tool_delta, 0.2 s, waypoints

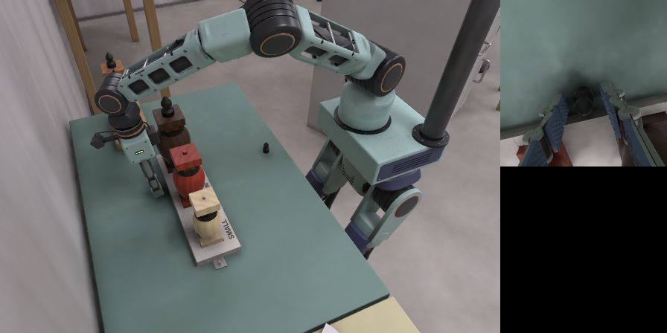R -250 738 689, 11 99 4, -40 1 92, 44. Base. Camera 1673, 0 70 71, 100 0 0

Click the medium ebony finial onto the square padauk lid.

R500500504500500500500
